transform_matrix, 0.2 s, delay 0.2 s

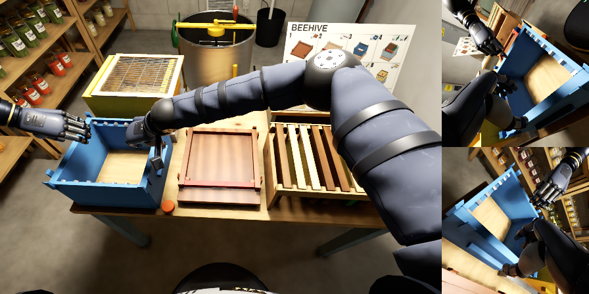R 507 201 191, 34 -2 -94, 8 100 0, 37, tips 15 9 124, 15 78 125, 6 44 74, -10 40 66, -22 39 59. L 529 432 206, 35 -4 -94, 9 100 -1, 60, tips 15 -9 124, 21 -84 126, 4 -84 125, -12 -85 122, -27 -87 109. Base. Camera 124 -2 701, 59 -2 -81, -3 -100 0
right matrix: -0.936 0.081 0.344 0.507 0.077 0.997 -0.024 0.201 -0.345 0.004 -0.939 0.191; gripper: 0.037; thumb: 0.015 0.009 0.124; index: 0.015 0.078 0.125; middle: 0.006 0.044 0.074; ring: -0.010 0.040 0.066; little: -0.022 0.039 0.059
left matrix: -0.935 0.085 0.345 0.529 0.076 0.996 -0.040 0.432 -0.347 -0.011 -0.938 0.206; gripper: 0.060; thumb: 0.015 -0.009 0.124; index: 0.021 -0.084 0.126; middle: 0.004 -0.084 0.125; ring: -0.012 -0.085 0.122; little: -0.027 -0.087 0.109
base: 0.000 0.000 0.000

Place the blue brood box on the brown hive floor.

right matrix: -0.935 0.080 0.345 0.507 0.077 0.997 -0.023 0.201 -0.346 0.004 -0.938 0.192; gripper: 0.024; thumb: 0.015 0.020 0.124; index: 0.015 0.066 0.124; middle: 0.006 0.043 0.073; ring: -0.010 0.041 0.066; little: -0.021 0.039 0.059
left matrix: -0.935 0.084 0.346 0.528 0.077 0.996 -0.035 0.460 -0.347 -0.006 -0.938 0.192; gripper: 0.038; thumb: 0.016 -0.029 0.122; index: 0.021 -0.071 0.125; middle: 0.004 -0.074 0.124; ring: -0.012 -0.073 0.122; little: -0.027 -0.076 0.109
